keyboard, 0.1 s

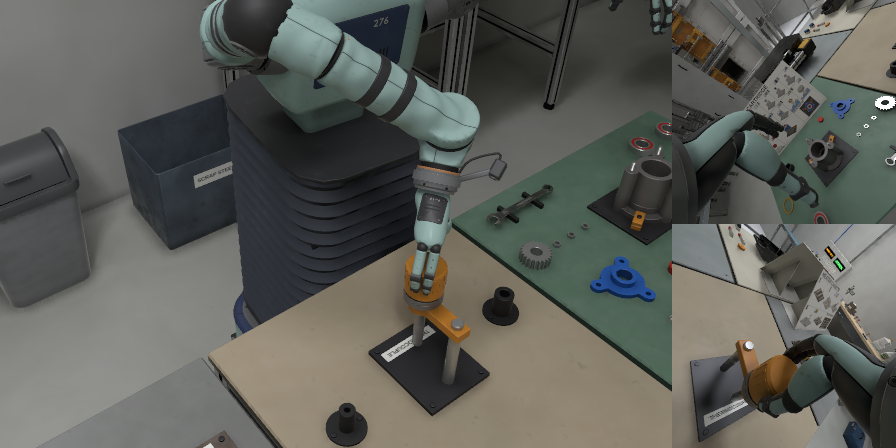R 137 743 755, 0 100 -1, -32 -1 -95, 55, tips 13 6 105, 18 74 105, 4 74 106. L 517 574 1203, 0 100 0, -52 0 85, 81, tips 13 10 103, 18 -89 104, 3 -90 105. Base. Camera 925, 1 66 75, 100 -1 0

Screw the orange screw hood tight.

R> d1 r1 q1 x16 thumb 0 2 0 index 0 5 0 middle 0 1 -1
